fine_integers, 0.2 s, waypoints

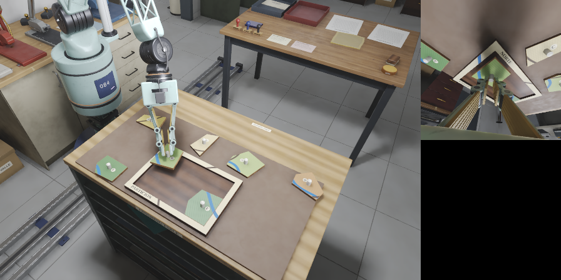R 814 -267 99, 37 -39 -84, 73 68 1, 14. Base. Camera 1345 -771 882, -39 58 -72, 82 57 1
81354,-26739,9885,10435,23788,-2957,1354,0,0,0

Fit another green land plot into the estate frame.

81190,-26853,8185,10562,23864,-3035,0,-11,46,4
